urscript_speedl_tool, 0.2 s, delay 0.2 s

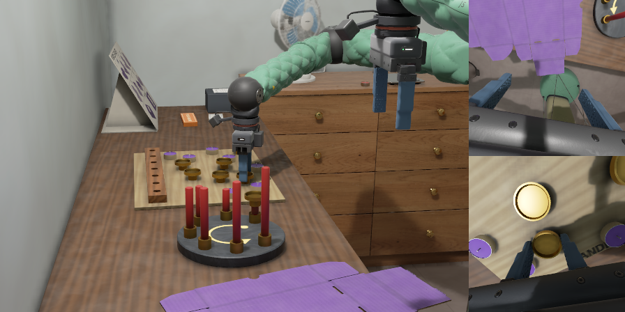R 27 515 1587, 0 100 0, 19 0 98, 44. L 246 224 1001, 0 100 0, -8 0 100, 110. Base. Camera 548, 0 28 96, 100 0 0

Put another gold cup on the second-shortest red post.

speedl(in_tool([-0.001, -0.082, -0.109, 0.00, 0.00, 0.00]), a=5) # right
rq_move(171) # right
speedl(in_tool([-0.002, 0.003, -0.002, 0.00, 0.00, 0.00]), a=5) # left
rq_move(0) # left
set_base([0.000, 0.000, 0.00])
